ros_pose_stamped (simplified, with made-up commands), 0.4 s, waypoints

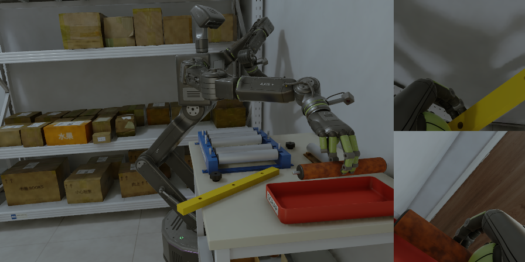R 574 -712 104, 12 -27 -95, 39 -87 30, 29, tips 15 24 124, 23 68 125, 6 68 125, -10 43 56, -22 42 51. L 300 111 149, 0 -1 -100, -54 -84 1, 23, tips 16 -28 125, 23 -65 125, 7 -65 125, -10 -43 56, -22 -42 51. Base. Camera 468 -1407 380, -32 91 -27, 95 32 -5
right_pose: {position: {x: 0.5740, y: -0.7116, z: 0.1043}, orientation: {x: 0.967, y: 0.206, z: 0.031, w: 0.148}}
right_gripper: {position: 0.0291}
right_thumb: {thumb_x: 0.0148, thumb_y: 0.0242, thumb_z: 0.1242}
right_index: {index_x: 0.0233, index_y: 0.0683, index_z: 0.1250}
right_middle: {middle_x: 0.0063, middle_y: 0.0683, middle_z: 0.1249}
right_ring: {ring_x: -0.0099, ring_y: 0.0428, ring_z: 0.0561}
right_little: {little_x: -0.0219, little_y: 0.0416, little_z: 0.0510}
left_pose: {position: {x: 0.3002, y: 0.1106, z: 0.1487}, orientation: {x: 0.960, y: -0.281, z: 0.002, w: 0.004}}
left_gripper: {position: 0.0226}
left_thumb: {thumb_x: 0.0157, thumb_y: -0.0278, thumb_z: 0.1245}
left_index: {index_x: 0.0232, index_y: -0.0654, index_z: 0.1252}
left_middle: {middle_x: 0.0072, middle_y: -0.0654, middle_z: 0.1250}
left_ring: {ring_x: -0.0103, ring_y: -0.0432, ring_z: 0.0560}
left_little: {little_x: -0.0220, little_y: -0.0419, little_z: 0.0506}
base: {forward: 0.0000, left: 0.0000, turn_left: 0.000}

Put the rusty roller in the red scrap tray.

right_pose: {position: {x: 0.5689, y: -0.7090, z: 0.0843}, orientation: {x: 0.969, y: 0.197, z: 0.030, w: 0.147}}
right_gripper: {position: 0.0146}
right_thumb: {thumb_x: 0.0175, thumb_y: 0.0582, thumb_z: 0.1113}
right_index: {index_x: 0.0214, index_y: 0.0518, index_z: 0.1200}
right_middle: {middle_x: 0.0052, middle_y: 0.0518, middle_z: 0.1186}
right_ring: {ring_x: -0.0100, ring_y: 0.0430, ring_z: 0.0560}
right_little: {little_x: -0.0212, little_y: 0.0408, little_z: 0.0517}
left_pose: {position: {x: 0.2999, y: 0.1103, z: 0.1493}, orientation: {x: 0.960, y: -0.280, z: 0.003, w: 0.000}}
left_gripper: {position: 0.0081}
left_thumb: {thumb_x: 0.0173, thumb_y: -0.0480, thumb_z: 0.1183}
left_index: {index_x: 0.0226, index_y: -0.0542, index_z: 0.1226}
left_middle: {middle_x: 0.0056, middle_y: -0.0572, middle_z: 0.1222}
left_ring: {ring_x: -0.0104, ring_y: -0.0434, ring_z: 0.0559}
left_little: {little_x: -0.0216, little_y: -0.0419, little_z: 0.0505}
base: {forward: 0.0001, left: 0.0001, turn_left: 0.000}
